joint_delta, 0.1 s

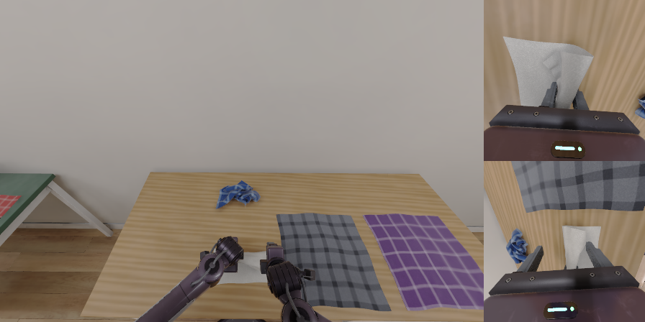R joints -11 32 -57 119 48 -65 -74, 339 -102 940, 48 0 -88, -88 0 -48, 86. L joints -2 14 -45 92 4 -72 -47, 375 37 845, 22 0 -98, 98 0 22, 28. Torso joints 921. Base. Head 0 45. Camera 133 -2 1634, 71 0 -71, 0 -100 0

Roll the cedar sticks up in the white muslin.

R482461582500406428508502 L525548418514565542528497 B500500500 E500500
